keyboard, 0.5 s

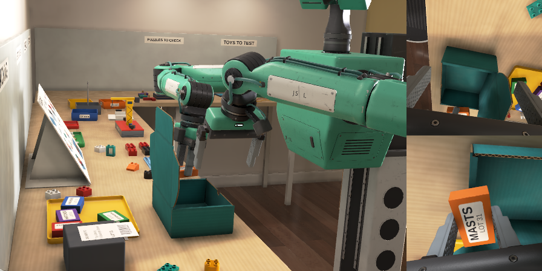R -38 388 1365, -15 99 -8, 51 1 -86, 44. L 58 277 1044, -13 93 34, -94 -1 -33, 110. Base. Camera 495, 1 21 98, 100 -4 0

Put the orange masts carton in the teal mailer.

R> d37 f1 s122 e11 x5 L> s1
